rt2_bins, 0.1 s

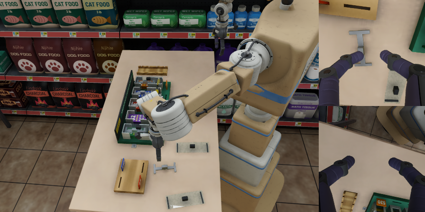R 325 -188 177, 0 0 -100, -70 71 0, 54, tips 0 -36 146, 0 35 146. L 246 469 80, 2 1 -100, 63 -77 0, 25, tips 0 21 146, 0 -21 147. Base. Camera -189 956 1051, 44 -53 -72, -80 -59 -6

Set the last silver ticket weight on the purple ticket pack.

0 128 128 128 128 128 128 146 128 128 128 128 128 128 123 132 126 128 128 128 203 128 128 128 128 128 128 128 128 128
